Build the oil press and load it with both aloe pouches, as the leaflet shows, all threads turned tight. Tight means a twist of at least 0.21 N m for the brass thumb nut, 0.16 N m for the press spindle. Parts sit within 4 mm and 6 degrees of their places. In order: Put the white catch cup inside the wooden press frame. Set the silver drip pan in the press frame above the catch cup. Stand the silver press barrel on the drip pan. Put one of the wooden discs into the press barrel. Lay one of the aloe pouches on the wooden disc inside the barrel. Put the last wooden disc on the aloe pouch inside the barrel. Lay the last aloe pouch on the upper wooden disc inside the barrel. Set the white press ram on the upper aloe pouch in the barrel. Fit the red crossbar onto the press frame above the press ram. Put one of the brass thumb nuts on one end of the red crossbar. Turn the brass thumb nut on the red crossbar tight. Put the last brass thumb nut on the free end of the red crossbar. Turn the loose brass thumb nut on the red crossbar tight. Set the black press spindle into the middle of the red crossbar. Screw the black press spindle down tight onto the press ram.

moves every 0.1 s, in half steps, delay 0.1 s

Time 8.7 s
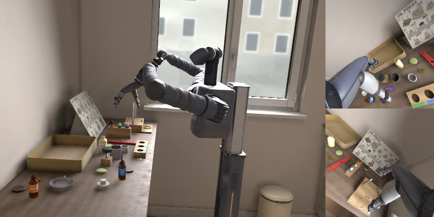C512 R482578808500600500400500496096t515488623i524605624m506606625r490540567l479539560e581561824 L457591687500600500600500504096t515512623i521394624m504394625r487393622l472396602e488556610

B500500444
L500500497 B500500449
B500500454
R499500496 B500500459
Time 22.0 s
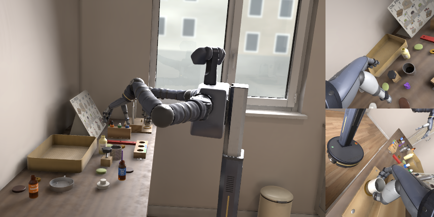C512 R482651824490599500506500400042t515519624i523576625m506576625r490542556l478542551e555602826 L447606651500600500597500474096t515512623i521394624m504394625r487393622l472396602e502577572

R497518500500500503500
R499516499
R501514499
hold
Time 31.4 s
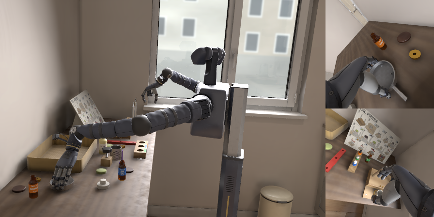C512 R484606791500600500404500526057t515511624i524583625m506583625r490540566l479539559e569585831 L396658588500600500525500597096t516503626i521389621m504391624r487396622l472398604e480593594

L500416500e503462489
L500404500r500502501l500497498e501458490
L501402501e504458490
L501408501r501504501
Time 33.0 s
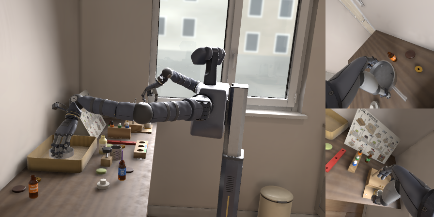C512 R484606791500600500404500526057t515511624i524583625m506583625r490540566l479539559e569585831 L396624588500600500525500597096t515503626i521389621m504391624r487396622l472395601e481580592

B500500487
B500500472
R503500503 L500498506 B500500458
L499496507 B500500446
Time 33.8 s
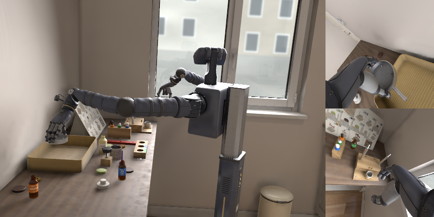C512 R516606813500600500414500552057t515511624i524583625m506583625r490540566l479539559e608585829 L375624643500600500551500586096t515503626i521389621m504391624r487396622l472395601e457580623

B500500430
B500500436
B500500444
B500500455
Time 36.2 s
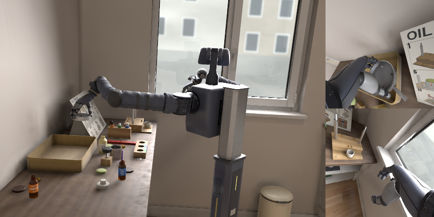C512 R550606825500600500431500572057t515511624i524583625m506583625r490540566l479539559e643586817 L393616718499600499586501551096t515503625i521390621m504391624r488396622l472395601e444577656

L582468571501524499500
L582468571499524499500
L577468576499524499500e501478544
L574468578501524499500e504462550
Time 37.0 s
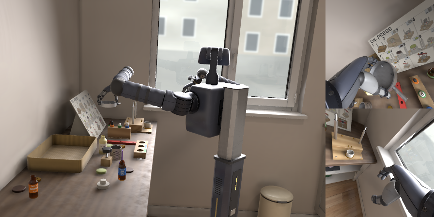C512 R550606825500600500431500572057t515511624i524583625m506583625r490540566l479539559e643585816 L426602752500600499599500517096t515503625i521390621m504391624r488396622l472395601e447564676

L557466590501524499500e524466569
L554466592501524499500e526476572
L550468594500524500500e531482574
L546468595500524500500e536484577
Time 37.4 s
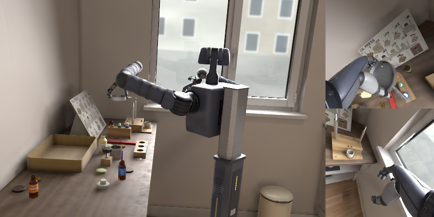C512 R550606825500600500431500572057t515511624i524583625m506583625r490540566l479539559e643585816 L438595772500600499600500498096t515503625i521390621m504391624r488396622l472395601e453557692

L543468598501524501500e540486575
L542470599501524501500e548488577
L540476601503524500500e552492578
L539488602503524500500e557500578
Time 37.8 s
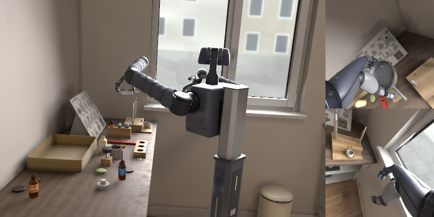C512 R550606825500600500431500572057t515511624i524583625m506583625r490540566l479539559e643585816 L447589794500600500598500480096t515503625i521390621m504391624r488396622l472395601e463555710

L537506601501524501500e560516578
L535528598501524501500
L531556585500520500500
L525578568501516501500
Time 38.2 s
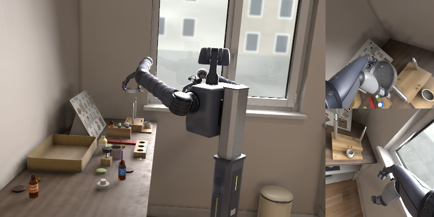C512 R550606826500600500431500572057t515511624i524583625m506583625r490540566l479539559e643585816 L455595815500600499593499463096t515503625i521390621m504391624r488396622l472395601e477560726

L517594548503512500500
L508604531503508500500
L503612514
L503612506e493552504
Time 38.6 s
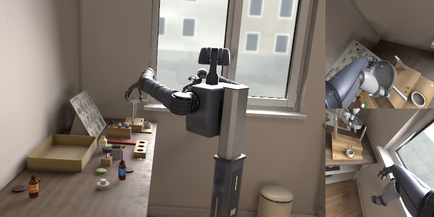C512 R550606826500600500431500572057t515511624i524583625m506583625r490540566l479539559e643585816 L458617823500600500590500457096t515503625i521390621m504391624r488396622l472395601e479573731

L500606500500500500500e494550503
L500594500e497552500
L501572499e500548500
L500546500e503534500
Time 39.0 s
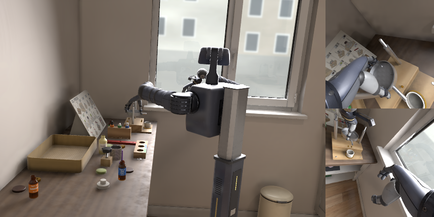C512 R550607826500600500431500572057t515511624i524583625m506583625r490540566l479539559e643586817 L458638824500600500590500457096t515503625i521390621m504391624r488396622l472395601e479584732

L499520499t500469501i499516504m500515502r501504501
hold
hold
hold
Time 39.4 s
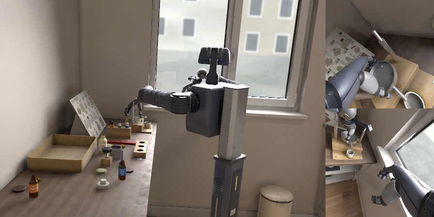C512 R550606826500600500431500572057t515511624i524583625m506583625r490540566l479539559e643585816 L458640824500600500590500457096t515504625i521390621m504391624r488397622l472395601e479586731

L500498500
hold
hold
L500498497
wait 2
L500498500
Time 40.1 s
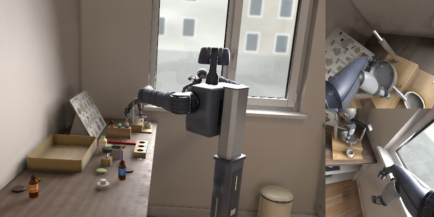C512 R550606826500600500431500572057t515511624i524583625m506583625r490540566l479539559e643585816 L458640823500600500590500457096t515504625i521390621m504391624r488397622l472395601e479586731

hold
L500502500
L500512500500502503500
L501520501
L501522501500502500500
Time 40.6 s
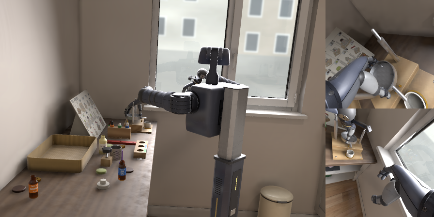C512 R550606825500600500431500572057t515511624i524583625m506583625r490540566l479539559e643585816 L458643824499600500590501456096t515504625i521390621m504391624r488397622l472395601e479587732

L500518500
L499516499
L501514499
L501506499
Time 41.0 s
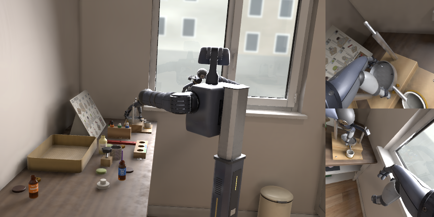C512 R550606826500600500431500572057t515511624i524583625m506583625r490540566l479539559e643585816 L458647824499600500590501456096t515504625i521390621m504391624r488397622l472395601e480590732

Lt500484502i499508502m501507501r500502500
Lt501500500i500500501m500500501r500501500
Lt500501500i500498499m500498499r500498500l500498499
Lt500502500i500498498m500497498r500497499l500497498
Lt500502499i500497497m500496497r500496498l500496497
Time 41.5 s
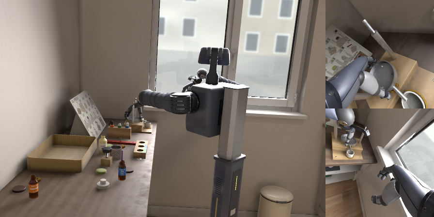C512 R550606825500600500431500572057t515511624i524583625m506583625r490540566l479539559e643585816 L458647824499600500590501456096t516507625i521388621m504390624r487396622l472393600e480590732

Lt500508497i500491494m500493495r500491495l500493494
Lt501517492i500489493m500492495r500488493l500491493
Lt500515493i500494496m500495497r500490495l500496497
Lt498509494i500500501r500494497l500499499
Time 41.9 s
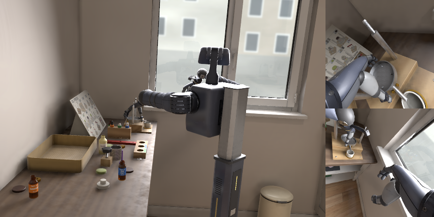C512 R550606826500600500431500572057t515511624i524583625m506583625r490540566l479539559e643585816 L458647824499600500590501456096t516519620i521378614m504381618r487385616l472384593e480590732

Li500504503
Lt500501499
hold
hold
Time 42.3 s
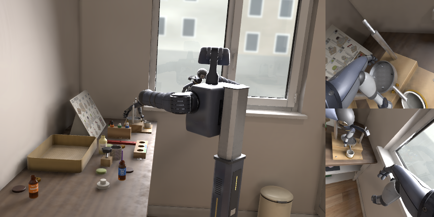C512 R550606825500600500431500572057t515511624i524583625m506583625r490540566l479539559e643585816 L458647824499600500590501456096t515524616i521381616m504381618r487381614l472385593e480590732

L500500500
Le501520499
Le503536494
Le506538497
Le509534497
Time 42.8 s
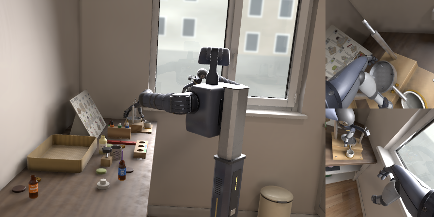C512 R550606826500600500431500572057t515511624i524583625m506583625r490540566l479539559e643585816 L458647824499600500590501456096t516524616i521382616m504381618r487381614l472385593e480595731

Le511534500
Le514534500
Le518534502
Le520530503
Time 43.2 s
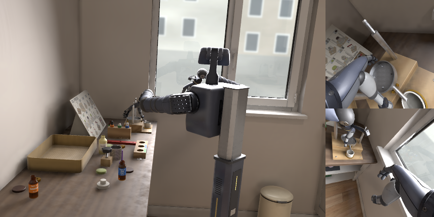C512 R550606825500600500431500572057t515511624i524583625m506583625r490540566l479539559e643585816 L458647824499600500590500456096t516524616i521382616m504381618r487381614l472385593e483603731

Le520526503
Le523526503
Le525526506
Le528524506
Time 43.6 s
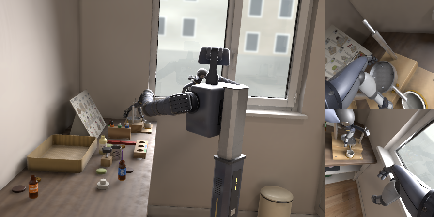C512 R550606825500600500431500572057t515511624i524583625m506583625r490540566l479539559e643585816 L458647824500600500590500456096t516524616i521382616m504381618r487381614l472385593e488609732

hold
L500500500e511508503
hold
hold
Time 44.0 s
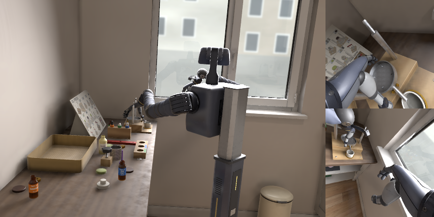C512 R550606825500600500431500572057t515511624i524583625m506583625r490540566l479539559e643585816 L458647824500600500590500456096t516524616i521382616m504381618r487381614l472385593e491611733

hold
L500496500
L500482500
L500462500e483476500
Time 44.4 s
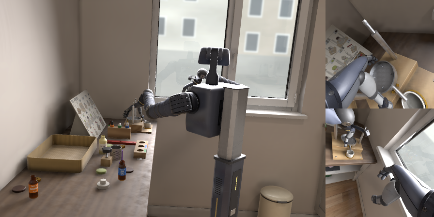C512 R550606826500600500431500572057t515511624i524583625m506583625r490540566l479539559e643585816 L458646824499600500590501456096t516524616i521382616m504381618r487381614l472385593e491610733

L500434497e469458500
L497412494500502500500e465446498
L499400490500506500500e458436494
L499396482500508500500e451434484
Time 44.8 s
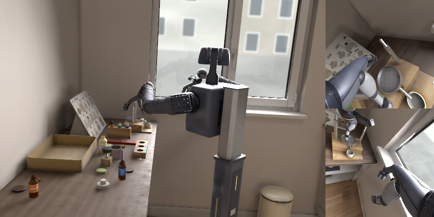C512 R550606826500600500431500572057t515511624i524583625m506583625r490540566l479539559e643585816 L457628823499600500589501454096t516524616i521382616m504381618r487381614l472385593e483599732

L496400467499514499500e442442470
L496406453499524499500t500499501i500503502m500506503r500505503l500502502e438460460
L493422433499534499500t500489506i500511507m500513507r500513507l500509508
L491438416500542497500t500488506i500511507m500513506l500510508
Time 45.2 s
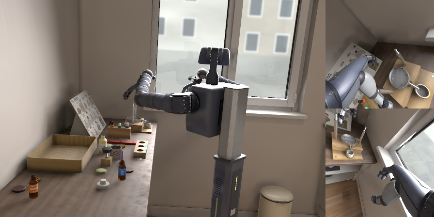C512 R550606826500600500431500572057t515511624i524583625m506583625r490540566l479539559e643585816 L457608813499600500580501440096t515522618i521385619m504387622r487387618l472388596e470591723

L487464404499548499500t500490505i500512506m500512504r500511504l500510507
L487484398499552499500i500513503m500511501r500510501l500510506
L488504394499554499500t500497502i500510502m500511501r500512500l500509505
L488516394499554499500t500492502i500507501m500505500r500505500
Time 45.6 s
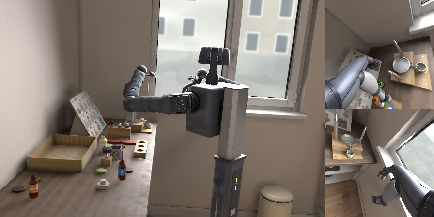C512 R550606825500600500431500572057t515511624i524583625m506583625r490540566l479539559e643585816 L455603791499600500551501414094t515511623i521402625m504403625r487402621l472401605e456598703

L488520394500554497500t500491501i500505500m500504500r500504500l500504502
L488520394500554497500e470532389
L487522395500554500500t500495500
L487522395500554500500i500501500m500502500
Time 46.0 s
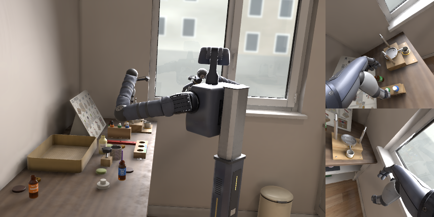C512 R550606825500600500431500572057t515511624i524583625m506583625r490540566l479539559e643585816 L452608768499600500513500401080t515502624i521407625m504406625r487406621l472405607e449605679

L488522397499554499500i500499500m500501500
L488522397499552499500
L487522395500552497500m500499500
L487522395500554497500
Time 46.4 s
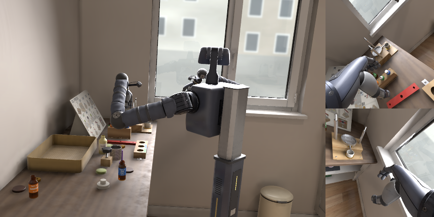C512 R550606825500600500431500572057t515511624i524583625m506583625r490540566l479539559e643585816 L450612746500600500474500404079t515500624i521406625m504407625r487406621l472405607e449609658

L487522395500554500500
L487522395500554500500
L487522395499554499500
L487522395499552499500
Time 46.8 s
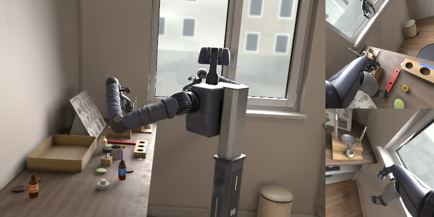C512 R550606825500600500431500572057t515511624i524583625m506583625r490540566l479539559e643585816 L448617723500600500437500422079t515500624i521406625m504407625r487406621l472405607e451608642

L487522395499552499500e515474432
L487524395500554500500e516464431
L487522395500554500500e517456435
L487522395499554499500e519450439
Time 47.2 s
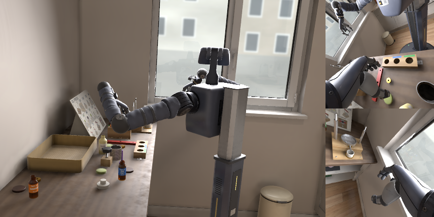C512 R550606825500600500431500572057t515511624i524583625m506583625r490540566l479539559e643585816 L446622700500600501412500453079t515500624i521406625m504407625r487406621l472405607e455601627

L487522395499552499500
L488526400500550500500
L491540419499540501500
L492554443499528501500
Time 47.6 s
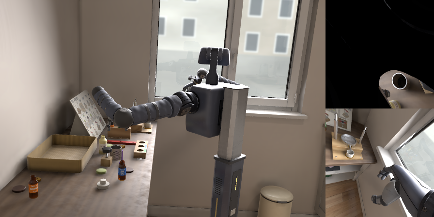C512 R550606825500600500431500572057t515511624i524583625m506583625r490540566l479539559e643585816 L444628679500600501401500487079t515500624i521406625m504407625r487406621l472405607e460591616

L495554472500514500500
L496542493500504500500
L499522499
hold
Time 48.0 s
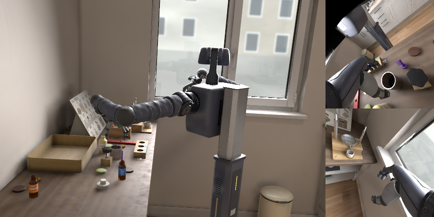C512 R550606825500600500431500572057t515511624i524583625m506583625r490540566l479539559e643585816 L443637676500600500400500494079t515500624i521406625m504407625r487406621l472405607e461590614

L501500501
hold
L500500500
Lt500501500i500498500r500502500
Lt500505500i501494500m501496500r500517497l501508502
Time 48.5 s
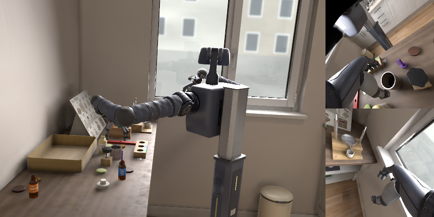C512 R550606825500600500431500572057t515511624i524583625m506583625r490540566l479539559e643585816 L443637676500600500400500493079t515500624i521406625m504407625r487406621l472405607e461590614

Lt500509499i502494500m502491500r501544481l504532500
Lt500510499i502494500m502489500r502549456l507553479
Li502495500m501492500r503531452l505544456
Li501496499r501510471l502519456
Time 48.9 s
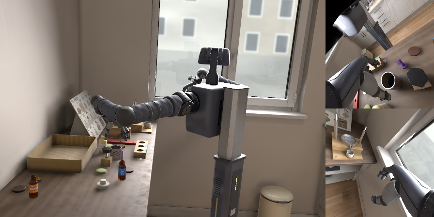C512 R550606825500600500431500572057t515511624i524583625m506583625r490540566l479539559e643585816 L443637676500600500400500493096t515511623i523397625m506396625r489457588l478453596e461590614

Lr501501491l501502477
Li500497499r500500498
Lr500500498l501500498
Lr500500498
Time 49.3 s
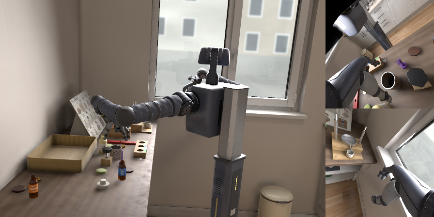C512 R550606825500600500431500572057t515511624i524583625m506583625r490540566l479539559e643585816 L443637676500600500400500493096t515512623i524395625m506394625r490460570l479462563e461590614

Lr500500498
L500502500t500491501i500504501m500504500r500499497l500499498
L500512500i500512501m500512500r500499498
L501524501t500492501i500509501
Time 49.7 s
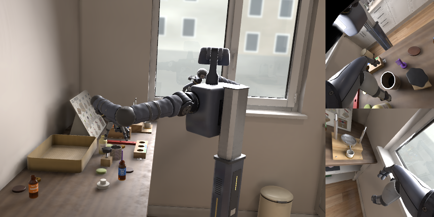C512 R550606825500600500431500572057t515511624i524583625m506583625r490540566l479539559e643585816 L443638676500600500400500493090t516505624i523400626m506400625r490460566l479461560e461590614

L500536503t499495500m500505500
L500542503
L501542501t500492501i500503500m500502500r500500498l500500499
L501540501499500501500t500495500i500507500m501506500r500500499l500500501
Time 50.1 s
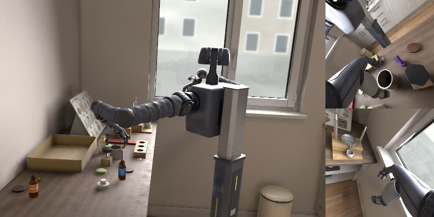C512 R550606825500600500431500572057t515511624i524583625m506583625r490540566l479539559e643585816 L443646676500600500400500493078t515498624i523405626m506405625r490460566l479461559e461593614

L500532500t500489500i500511500m501512500r500500501l500500501
L500524500500500500500t500490500i500511500m500512500r500500501
L500514500t500499500i501500500m500501500
Lt500496500i500499500m500500499r500500498l500500498
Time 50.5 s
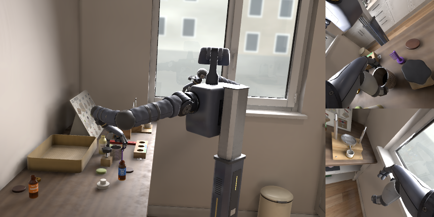C512 R550606825500600500431500572057t515511624i524583625m506583625r490540566l479539559e643585816 L443652676500600500400500493060t515490625i524416626m506416626r490460566l479461560e461595615

Lt500490499i500503500m500503499r500500497
Lt501486499i499507500m500507499r500500497l501500497
Lr500500497
Lt501487498i499508499m500510499r500500497l501499497
Lt501486498r500500497
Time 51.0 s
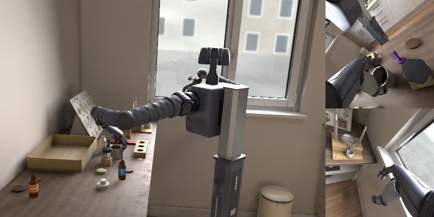C512 R550606825500600500431500572057t515511624i524583625m506583625r490540566l479539559e643585816 L443652676500600500400500493057t515488625i524416626m506416625r490460562l479461557e461595615

Lr500500497l500500498
Li500506500m500508499r500499497l500500498
hold
L500496500t500485499r500499498l500499498
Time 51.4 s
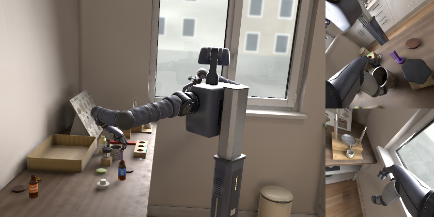C512 R550606825500600500431500572057t515511624i524583625m506583625r490540566l479539559e643585816 L443652676500600500400500493056t515488624i524417625m506417625r490459559l479460554e461595615

L500480500
L501458504
L503436520500492500500r499499499l500499499
L504420541500482500500
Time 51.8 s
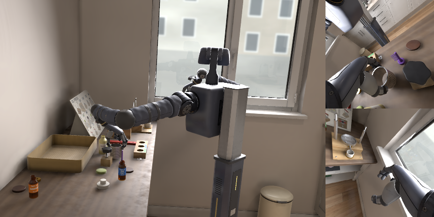C512 R550606825500600500431500572057t515511624i524583625m506583625r490540566l479539559e643585816 L443646677500600500400500493057t515488625i524417626m507417625r490459557l478459552e461593615

L507422567500470500500
L508434585500462500500r500498499
L508440593500460500500
L508438593500460500500
